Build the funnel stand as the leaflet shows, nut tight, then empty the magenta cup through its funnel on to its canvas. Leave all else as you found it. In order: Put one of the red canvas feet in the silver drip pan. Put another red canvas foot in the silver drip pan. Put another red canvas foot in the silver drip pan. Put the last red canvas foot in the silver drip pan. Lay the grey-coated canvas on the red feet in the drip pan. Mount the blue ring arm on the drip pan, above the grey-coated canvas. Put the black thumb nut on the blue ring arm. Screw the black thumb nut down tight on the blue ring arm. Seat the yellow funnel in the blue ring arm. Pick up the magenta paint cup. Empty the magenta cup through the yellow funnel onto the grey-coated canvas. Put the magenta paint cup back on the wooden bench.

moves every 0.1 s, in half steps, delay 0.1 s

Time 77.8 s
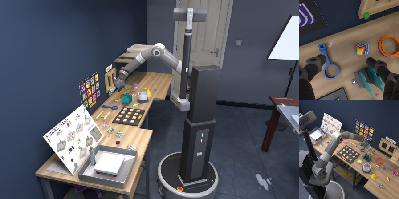C525 R413702716460586532559497581094t500434676i530624657m500550678r470624657e517587664

R409542462494462497500t500510500m500489500
R425546467494466499500t500510500m500495500
R442546475496472500500t500510500m500496500
R463538485496480500500t500512500
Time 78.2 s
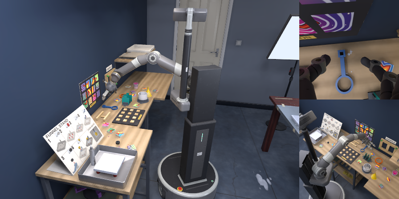C525 R393710707456588517534499594071t500444676i530624657m500538678r470624657e510605675

R479530490498486500500t500512500
R492516497t500512500
Rt500505499i500498501m500490498r500498501
Rt500502500i500500499m500499500r500500499
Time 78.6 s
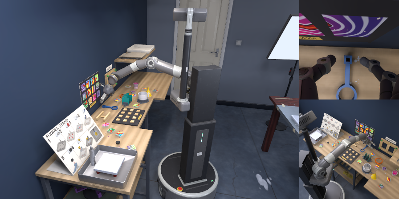C525 R387717704455589511523499597056t500457676i530624657m500536678r470624657e507615678

Rt500505499i500499500m500494499r500500501
R500502500t500504500i500502499m500502501r500502499
R500508500t500500501
R502516498t500502500i500499501m500497500r500498502
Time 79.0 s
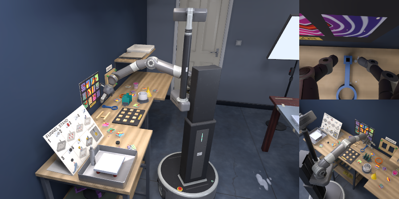C525 R388717704455588511523500597046t500462675i530624657m500531677r470625657e507615678

R502528498t500502500i500499500m500501500r500499500
R500536498500498500500i500499500m500497500r500499500
R500540500i500502499m500503500r500502498
R502542500r500502499
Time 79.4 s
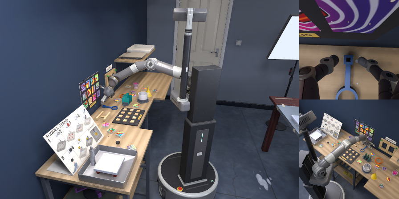C525 R388723704455588511523500597045t500463676i530623658m500531678r470623658e506618678

R502534498
R500526498
R500516500500500502500
R502510500
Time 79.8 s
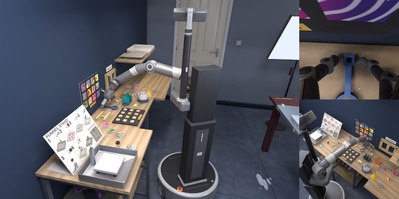C525 R388731704455589511523500597047t500464676i530625657m500534678r470625656e505624678

R500504500
R500500500
hold
hold
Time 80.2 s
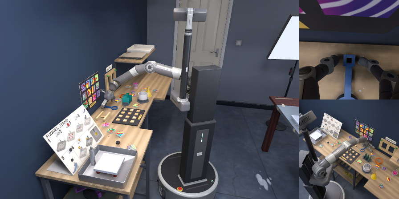C525 R388732704454588511523500597047t500464676i530625657m500534678r470625657e505624679

hold
Rt500504500m500497500
Rm500496500
Rt500504500m500496500
Rt500504500m500496500
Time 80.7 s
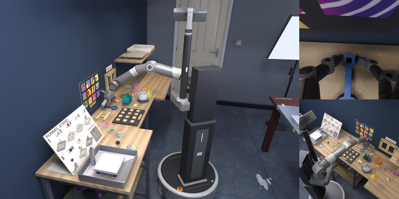C525 R388732704454588511523500597041t500467676i530625657m500531678r470625657e505624679

Rt500504500m500496500
Rt500504500m500496500
Rt500504500m500496500
Rt500504500m500496500
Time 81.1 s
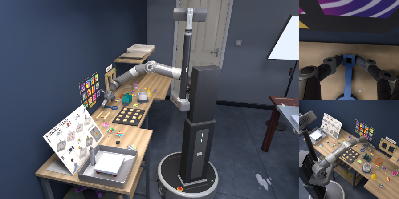C525 R388732704454588511523500597032t500471675i530625657m500526678r470625657e505624679

Rt500504500m500496500
Rt500504500m500496500
Rt500501500m500501500
Rt500508498i500497503m500487496r500498502
Rt500517494i500494506m500473489r500495505
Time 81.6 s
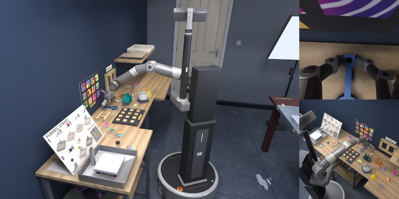C525 R388732704454588511523500597026t500475676i530625657m500524678r470625657e505624679

Rt500524490i500493506m500463482r500491508
Ri500492506r500491507
R500492500t500525489i500492506m500464482r500492506
R500480500i500492506r500492506
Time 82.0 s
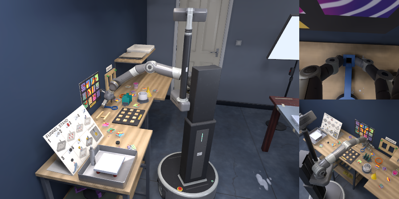C525 R388732704454588511523500597022t500476675i530616664m500521677r470615665e505624679

R500460500i500492505r500492505
R502442500t500524490i500492505r500492505
R510422499i500492505
R518412496i500492505r500494503
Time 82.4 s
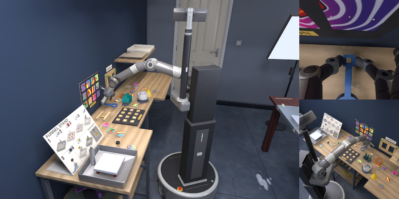C525 R388722704454588511523500597021t500477675i530606671m500521677r470606671e506618678

R533408491
R549412486i500497501r500495503
R564414482i500499500r500495502
R572416478i500499500r500496502e563402495
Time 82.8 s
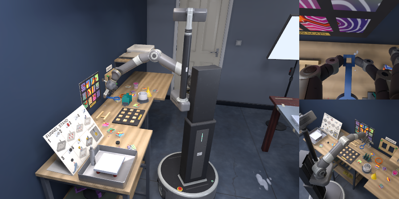C525 R397702701453588511523500597021t500477675i530599675m500521677r470600674e514599677

R576418477i500497501
R578422479i500496501r500497501
R570430480
R558442483
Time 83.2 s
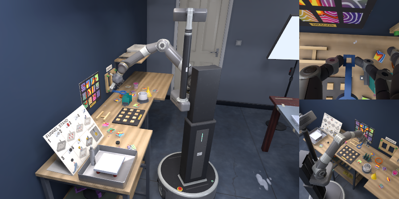C525 R413684697453588511523500597021t500477675i530596676m500521677r470595676e529577675

R541458488
R525474492
R512488497
hold
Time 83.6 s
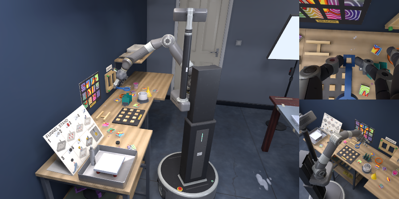C525 R421676694454588511523500597021t500477675i530595676m500521677r470594676e539568672

hold
hold
B500500499
B500500491
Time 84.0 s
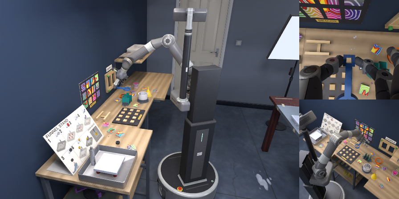C525 R422676694454588511523500597021t500477675i530595676m500521677r470594676e539568672

B500500476
R502500504 B500500459
B500500446
B500500438
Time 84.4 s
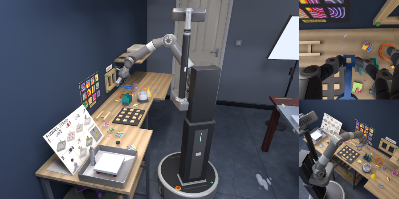C525 R428676710455588515531500595021t500477675i530595676m500521677r470594676e542568676

R502498500 B500500435
R502498500 B500500438
B500500447
B500500459
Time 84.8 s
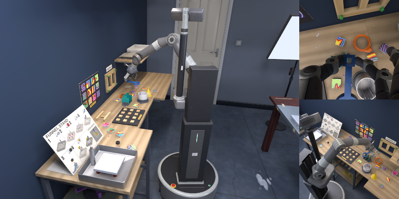C525 R447676742459588523549500587021t500477675i530595676m500521677r470594676e552568686

B500500474
R498500496 B499500490
R496500496 B495500499
B487500501
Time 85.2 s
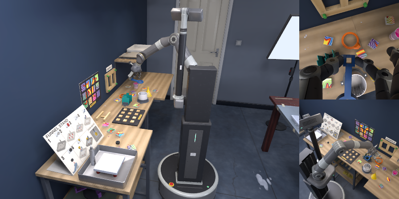C525 R454676752460588525555500584021t500477675i530595676m500521677r470594676e557568690

B477500501
B468500500
B460500500
B453500500
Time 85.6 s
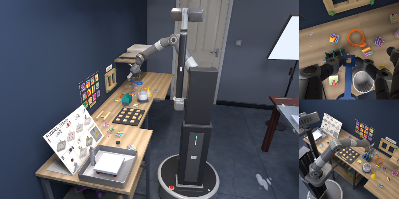C525 R453676740460588526555500584021t500477675i530595676m500521677r470594676e556568681

B447500500
B442500499
B438500499
B435500499
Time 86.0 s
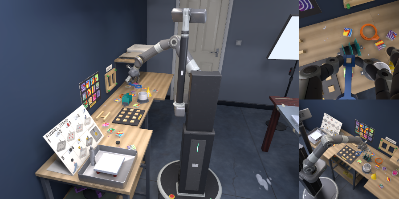C525 R451676716461588526555500584021t500477675i530595676m500521677r470594676e554568657

B433500500
B432500500
B433500500
B435500499
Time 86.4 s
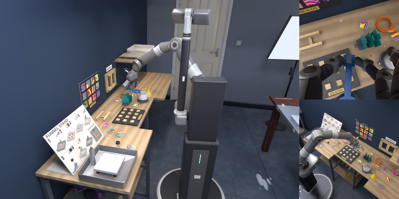C525 R449676686461588526555500584021t500477675i530595676m500521677r470594676e552568628

B438500499
B442500500
B448500500
B454500500
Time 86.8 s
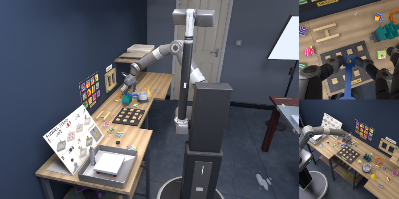C525 R447676659461588526555500584021t500477675i530595676m500521677r470594676e550568600

B461500500
B469500500
B477500500
B486500500
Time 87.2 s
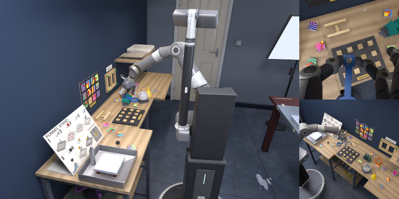C525 R446676642461588526555500584021t500477675i530595676m500521677r470594676e549568582

hold
R502500502498500500500 B500500506
B501500516
B500500528
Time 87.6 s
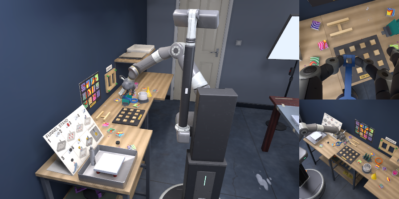C525 R445676639460588525554500584021t500477675i530595676m500521677r470594676e548568578

R497498494 B500500538
B500500547
R500500498 B500500555
B500500562
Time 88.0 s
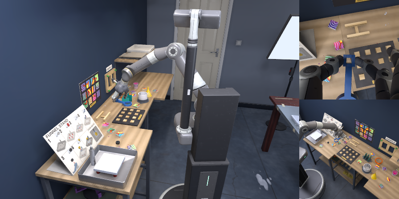C525 R431676619458588520543501590021t500477675i530595676m500521677r470594676e542568574

R498498496 B500500568
B500500572
B500500575
B500500577
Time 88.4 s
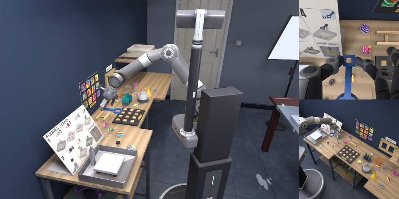C525 R413676582454588510523500597021t500477675i530595676m500521677r470594676e532568562

B500500577
B500500575
B500500572
B500500568
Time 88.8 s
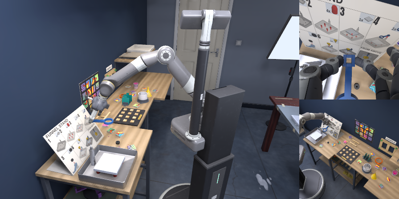C525 R404676539453588499499500600021t500477675i530595676m500521677r470594676e524568547

B500500562
B500500555
B500500547
B500500537
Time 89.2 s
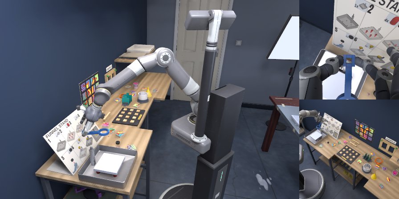C525 R404676504454588491481500598021t500477675i530595676m500521677r470594676e520568533

R500500504 B500500527
B500500517
R499498506 B500500507
hold
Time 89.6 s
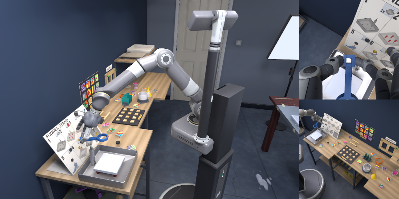C525 R405676490455588487473500596021t500477675i530595676m500521677r470594676e519568527

hold
hold
hold
R512502505500508500500
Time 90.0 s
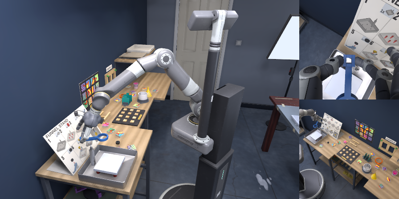C525 R405676491455588487473500596021t500477675i530595676m500521677r470594676e519568527

R525506510500518500500
R543514516500530500500
R554526523502540500500
R558536525502544500500
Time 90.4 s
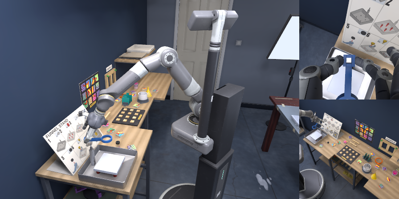C525 R412678494453588495491501600021t500477675i530595676m500521677r470594676e523565523

R554540523502544500500
R541534518502534500500
R523522510500522500500
R511512507
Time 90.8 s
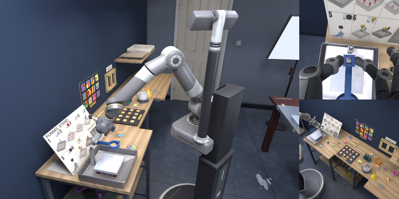C525 R422686498453588508519500598021t500477675i530595676m500521677r470594676e529563510

hold
R502500500502502498500
R500498500
hold
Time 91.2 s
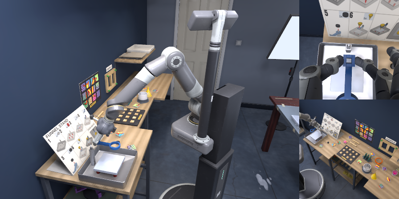C525 R423687499454588510522500598021t500477675i530595676m500521677r470594676e530563508

hold
R496500502
R488502501
R478502504500500498500
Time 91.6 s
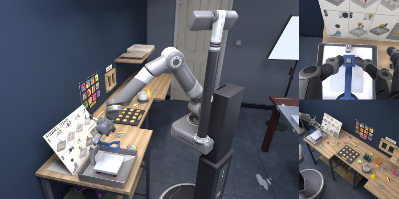C525 R422687499454588511522500598021t500477675i530595676m500521677r470594676e529564508

R469502505
R465504507500500498500
R467508505500500498500
R475512506
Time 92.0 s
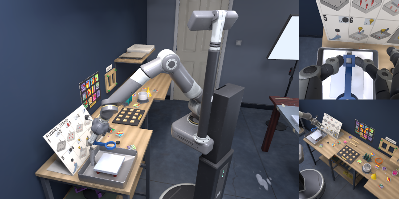C525 R415688500456589511522499597021t500477675i530595676m500521677r470594676e524567508

R486516503500500498500
R494518501
R500520502
R500520500
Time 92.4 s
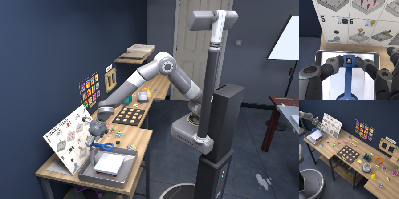C525 R412692501457590511522498597021t500477675i530595676m500521677r470594676e520570508

R500516500
R502516500
R502514500
R500512500
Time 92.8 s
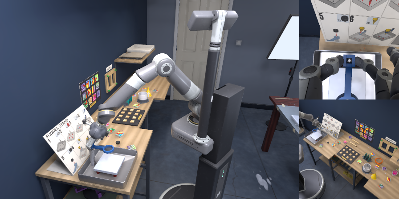C525 R412696501457590511522499597021t500477675i530595676m500521677r470594676e518572507

R500512502
R500512502
R502510500
R502506500
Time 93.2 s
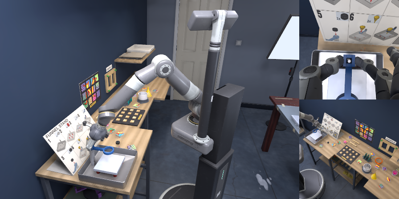C525 R412699501457590511523499597021t500477675i530595676m500521677r470594676e517573507

R500504500
R500502500
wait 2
Rt500512496m500481493
Rt500499500m500499500
Rt500498500m500501500
Rt500498500m500502500
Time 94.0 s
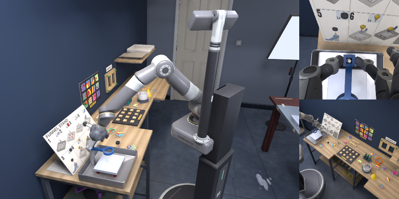C525 R412700501457589511522499597023t500476675i530595676m500522678r470594676e517574506

Rt500497500m500503500
Rt500492500i500508496m500508500r500509496
Rt500490500i500516492m500509500r500517491
Rt500493500i500522487r500517490
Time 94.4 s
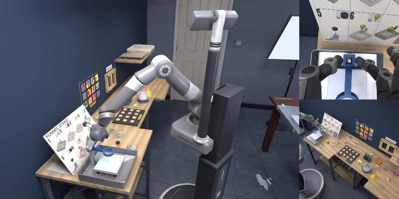C525 R412700501457590511522499597032t500471675i530597675m500526678r470596676e516574506

Ri500519488r500516489
Ri500513490r500514489
Ri500507494r500511492
Rr500507495
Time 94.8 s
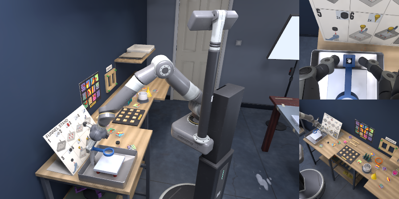C525 R412700501457590511522499597045t500465675i530620661m500533678r470617663e516574506

Ri500502498
Rr500501499
Ri500501499
R500496500
R500488500
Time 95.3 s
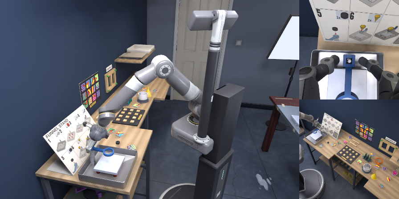C525 R412700501457590511522499597045t500465675i530624657m500533678r470624658e516574506

R502474502500502500500r500502498
R505460507
R510450519498506496500
R519446536495514492500
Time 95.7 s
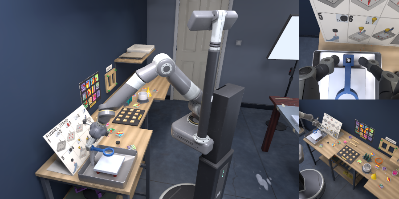C525 R413694502457589512523499597045t500465675i530624657m500533678r470623659e519571507

R529456557493520489500r500503497
R542474576491522487500e522474552
R548490589489524485500
R552506597487528485500
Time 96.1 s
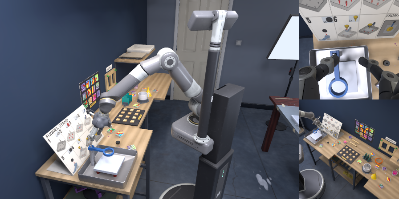C525 R419685513465593512536501593045t500465675i530624657m500533678r470622659e524565516

R552520597489528485500
R550532595489526485500
R546542590489526485500
R545552586489526483500
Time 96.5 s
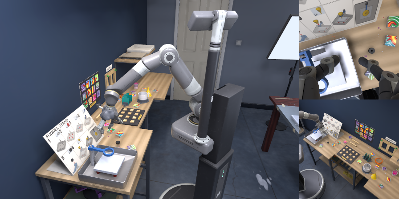C525 R431689535478597510555504583045t500465675i530624657m500533678r470622659e525563527

R542566576489526483500
R535580563491528485500
R526584548491526487500
R515580533491522487500
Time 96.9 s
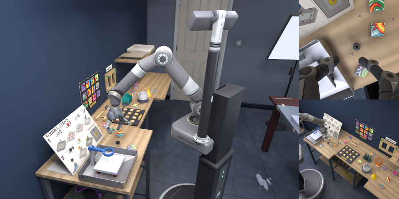C525 R440704552492600505572503569045t500465675i530624657m500533678r470622659e518569535

R510566521495516490500
R505546510497510494500
R502524504498506498500
R502508502
